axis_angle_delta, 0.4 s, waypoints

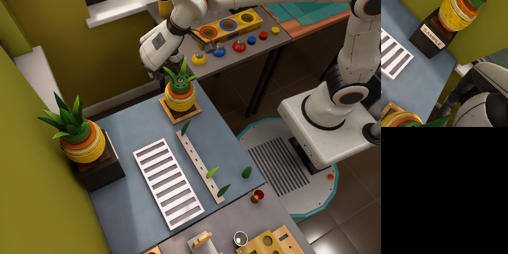R 601 -261 250, -23 -21 -95, 97 4 -25, 13, tips 21 42 176, 22 89 178, 9 63 94, -15 60 85, -32 58 77. Base. Camera 793 313 982, -22 -43 -88, -92 39 4

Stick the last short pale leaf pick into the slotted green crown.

position: 1.5 0.9 3.1; rotation: -0.10 0.22 -0.97 3.1; gripper: 2.1; thumb: 0.1 -0.6 0.0; index: 0.0 0.8 0.1; middle: 0.0 -0.3 0.9; ring: 0.0 -0.4 0.8; little: 0.2 -0.4 0.7
